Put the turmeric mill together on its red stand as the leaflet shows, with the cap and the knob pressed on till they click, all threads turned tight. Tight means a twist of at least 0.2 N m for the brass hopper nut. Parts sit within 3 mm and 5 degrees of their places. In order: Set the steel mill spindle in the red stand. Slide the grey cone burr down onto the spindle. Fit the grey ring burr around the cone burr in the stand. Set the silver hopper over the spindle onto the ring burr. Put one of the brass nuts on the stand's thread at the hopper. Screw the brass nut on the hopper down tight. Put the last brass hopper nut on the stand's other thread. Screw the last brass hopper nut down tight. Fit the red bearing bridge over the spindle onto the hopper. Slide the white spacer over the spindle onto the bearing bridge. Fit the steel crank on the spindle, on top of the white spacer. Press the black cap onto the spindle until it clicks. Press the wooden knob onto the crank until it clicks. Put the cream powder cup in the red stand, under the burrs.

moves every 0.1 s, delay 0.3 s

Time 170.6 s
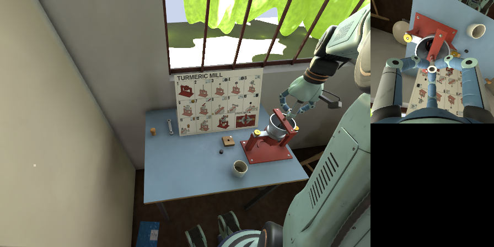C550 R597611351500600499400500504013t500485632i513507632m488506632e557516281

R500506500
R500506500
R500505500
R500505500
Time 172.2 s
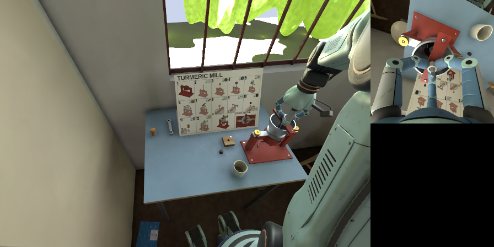C550 R597620351500600499400500504013t500485632i513507632m488506632e558518284

hold
Rt500503498i495497497m506497497
Rt500501499i498499499m502499499
Rt500499500i501501500m499500500
Rt500497500i503502500m497501500
Rt500495500i504503500m496502500
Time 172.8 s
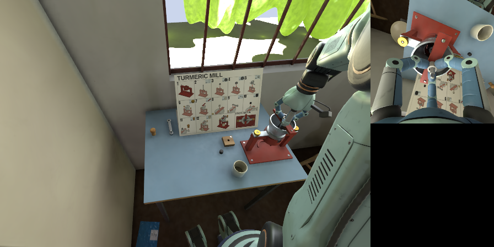C550 R597621351500600499400500504013t500485632i513507632m488507632e558518285

Rt500494500i505503500m494504500
Rt500496500
Rm497502500
hold
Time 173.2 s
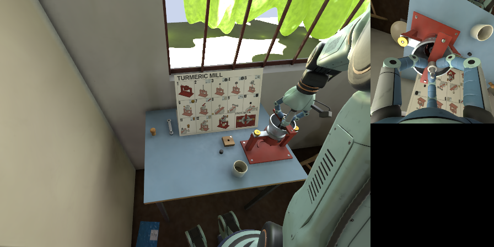C550 R597621351500600499400500504023t500480632i517509632m484509632e558518285

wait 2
R499485500t500495500i504503500m496503500
R496471501
R485469504500503500500
R474476508500509500500
